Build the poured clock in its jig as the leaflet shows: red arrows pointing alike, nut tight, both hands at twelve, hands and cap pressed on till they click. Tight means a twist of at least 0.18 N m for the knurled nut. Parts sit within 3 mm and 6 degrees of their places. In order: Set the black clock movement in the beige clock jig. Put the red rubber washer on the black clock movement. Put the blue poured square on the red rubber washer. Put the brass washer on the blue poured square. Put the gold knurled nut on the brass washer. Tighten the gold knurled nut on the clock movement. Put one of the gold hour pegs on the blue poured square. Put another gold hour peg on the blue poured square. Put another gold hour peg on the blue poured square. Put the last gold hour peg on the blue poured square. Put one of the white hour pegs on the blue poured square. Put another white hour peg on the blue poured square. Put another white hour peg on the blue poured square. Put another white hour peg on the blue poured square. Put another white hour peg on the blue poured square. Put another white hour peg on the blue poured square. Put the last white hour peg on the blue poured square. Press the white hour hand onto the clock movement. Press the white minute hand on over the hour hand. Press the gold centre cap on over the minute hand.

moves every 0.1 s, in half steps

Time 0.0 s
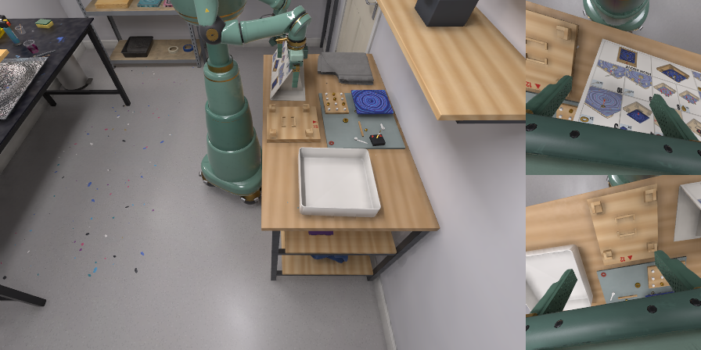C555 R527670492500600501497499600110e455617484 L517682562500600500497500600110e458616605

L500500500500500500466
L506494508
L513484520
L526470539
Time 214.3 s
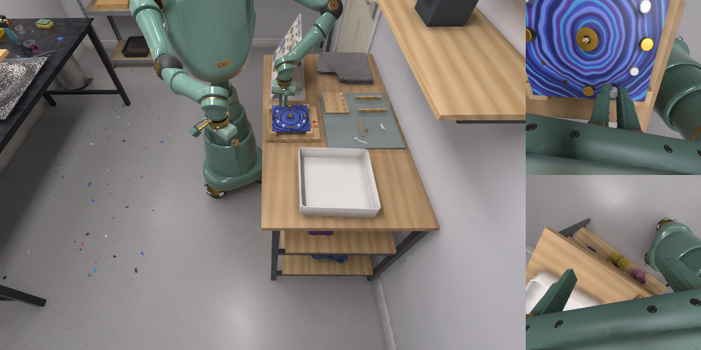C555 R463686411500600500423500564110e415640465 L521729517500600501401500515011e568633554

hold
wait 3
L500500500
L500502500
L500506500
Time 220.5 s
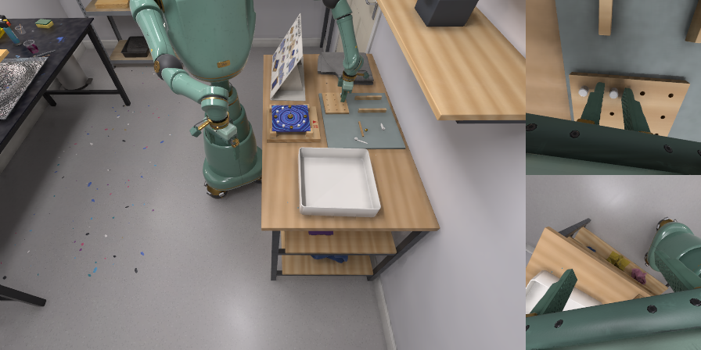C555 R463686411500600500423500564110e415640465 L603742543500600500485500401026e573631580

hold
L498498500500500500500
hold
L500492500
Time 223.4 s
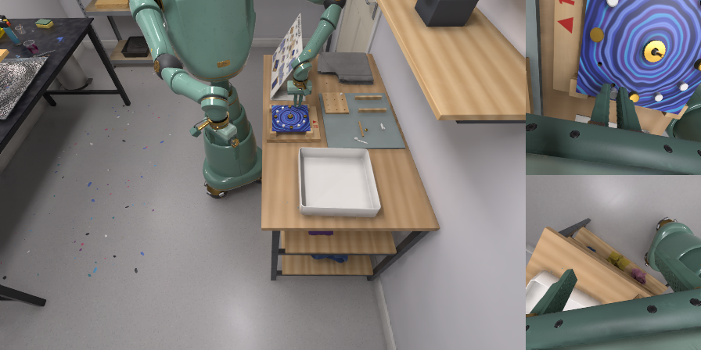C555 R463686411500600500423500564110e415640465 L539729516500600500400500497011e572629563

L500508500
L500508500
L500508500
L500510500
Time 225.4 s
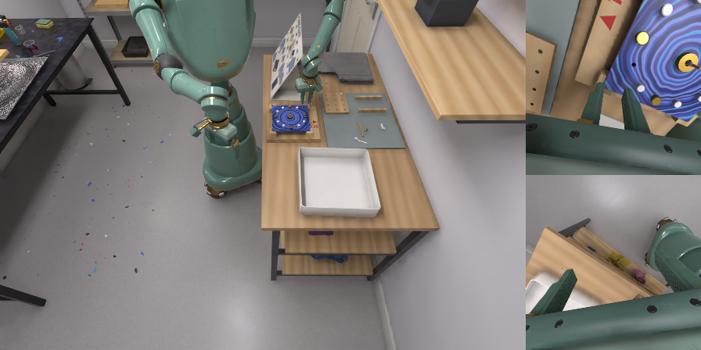C555 R463686411500600500423500564110e415640465 L553727521500600500404500474026e574626571

L608504546502436500500
L606508552502432500500
L600510556500430498500
L596510559500430498500
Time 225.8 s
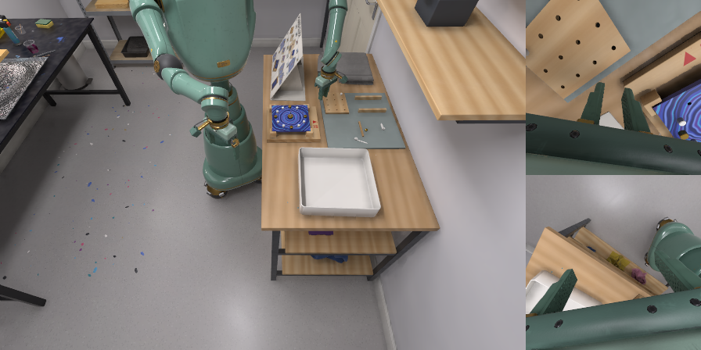C555 R463686411500600500423500564110e415640465 L575728532500600500428500430026e575623583

L590510561500432498500
L588508563502436498500
L580506561502444498500
L570506554500454498500
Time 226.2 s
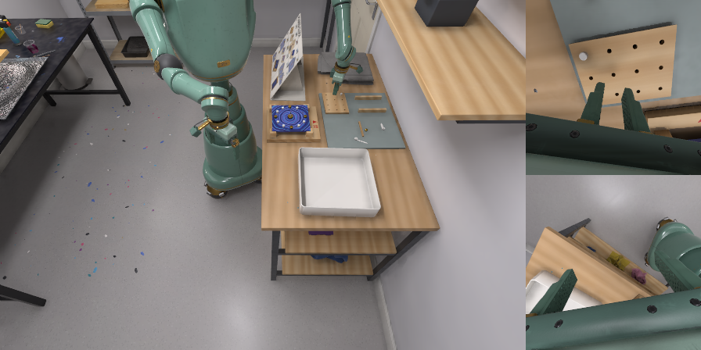C555 R463686411500600500423500564110e415640465 L591730543500600500462500408026e574622590

L558506546500464500500
L545508540500474500500
L533512531500482498500e500502498
L521516517500488498500e502504488
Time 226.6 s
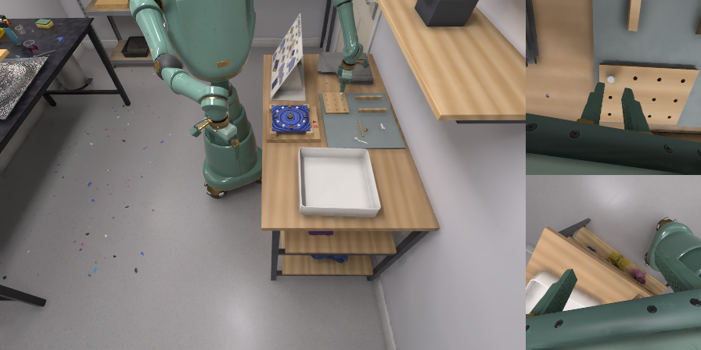C555 R463686411500600500423500564110e415640465 L602733552500600500483500401026e574623591

L510512506
L502506502500498500500
hold
hold
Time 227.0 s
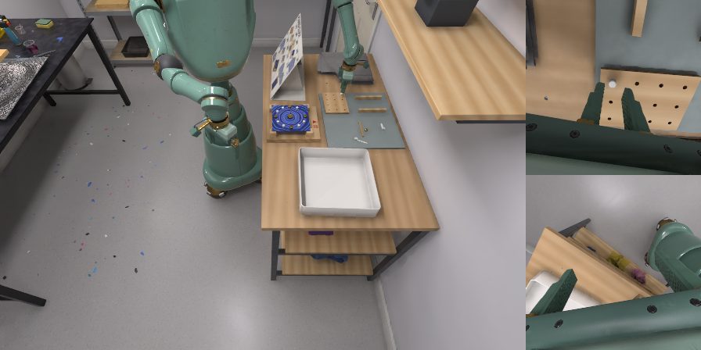C555 R463686411500600500423500564110e415640465 L603734552500600500485500401026e574623590

L500512502
L500524502
L500528502
L500526502
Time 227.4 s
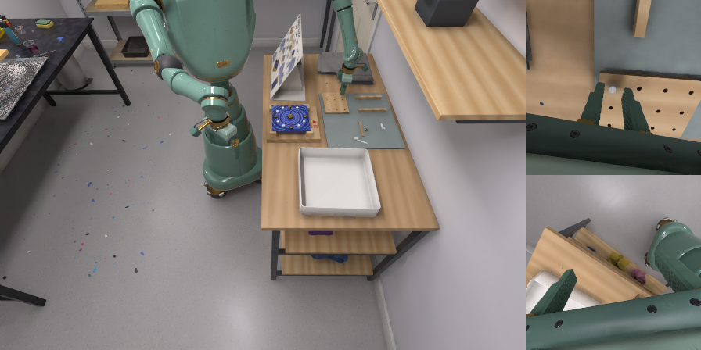C555 R463686411500600500423500564110e415640465 L603739553500600500485500401026e574626587

L498520502
L498514500
hold
L500502500
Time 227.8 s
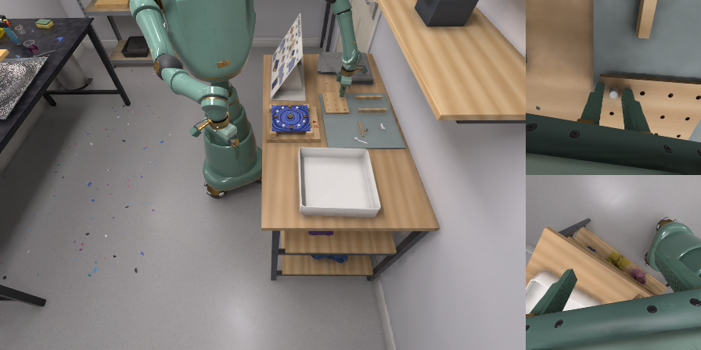C555 R463686411500600500423500564110e415640465 L603742553500600500485500401026e574628585

hold
hold
L500498500500500500480
hold
hold
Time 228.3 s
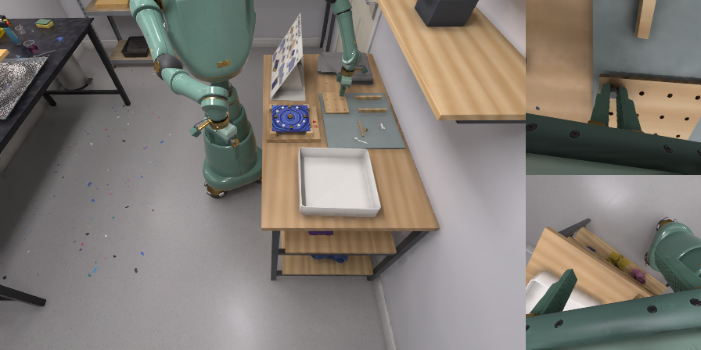C555 R463686411500600500423500564110e415640465 L603742553500600500485500401011e573628585

hold
L498498502
L498486500
L496474496500502500500
L483470485500510500500
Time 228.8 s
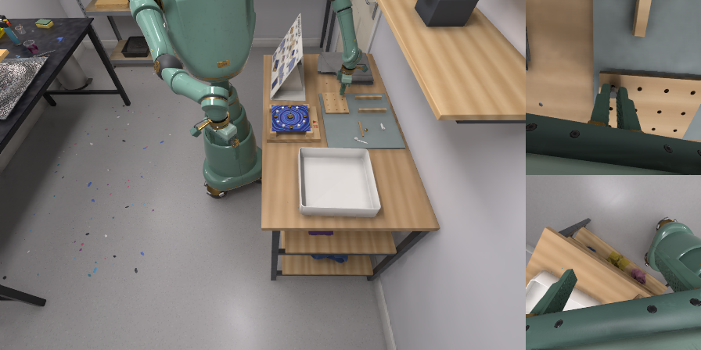C555 R463686411500600500423500564110e415640465 L602738552500600500484500401011e574627587

L465472469500518500500
L446476452500528500500
L434480440500538500500
L421482431500550502500
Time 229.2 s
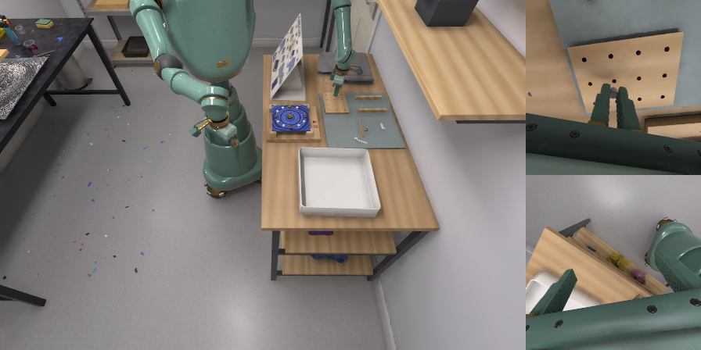C555 R463686411500600500423500564110e415640465 L590733541500600500461500408011e574624587

L413482427500558502500e503498464
L409478427500564502500
L405476427500566500500
L408476435500564500500
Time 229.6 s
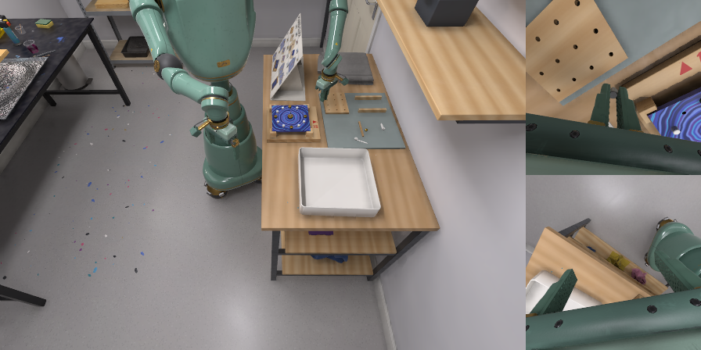C555 R463686411500600500423500564110e415640465 L571729526501600500423501436011e575624579

L414480443500556502500
L422482449500550502500
L430486454500542502500e496500452
L437490460500534502500
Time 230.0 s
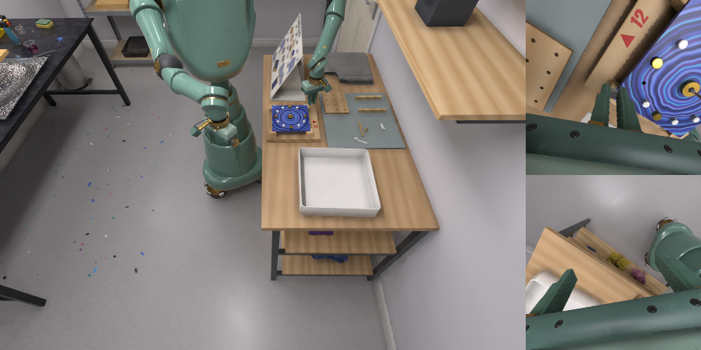C555 R463686411500600500423500564110e415640465 L555726515500600500406500466011e574625569

L445496466500526502500
L455504474500522500500
L467512481498516500500
L482516491
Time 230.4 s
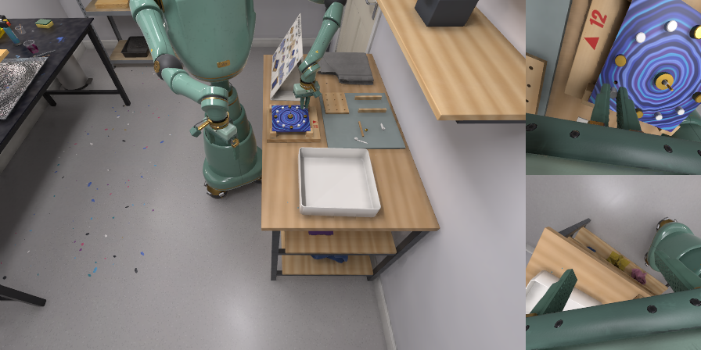C555 R463686411500600500423500564110e415640465 L546727510500600500402500480011e572627561

L494518498
L500512500500500500500
hold
hold
hold
